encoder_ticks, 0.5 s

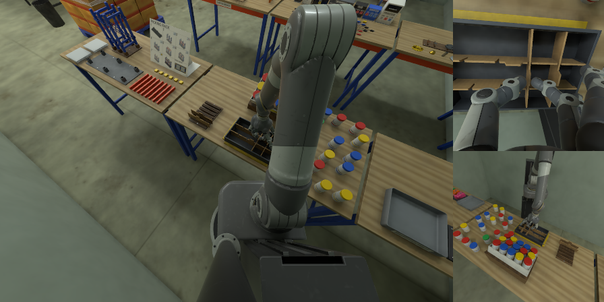R joints 0 33 -3 123 -15 32 118, 490 -40 83, -4 -8 -100, -53 -84 9, 8, tips 0 -16 176, 30 99 174, 0 15 178, -30 100 174. Torso joints 869. Base. Camera 3 156 858, 45 0 -89, 0 -100 0
2046,2420,2017,3442,1874,2408,3395,8,0,-16,176,30,99,174,0,15,178,-30,100,174,869,0,0,2048

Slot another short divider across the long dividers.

2003,2416,2069,3381,1833,2475,3294,12,0,-18,176,30,124,158,0,17,178,-30,123,158,869,0,0,2048
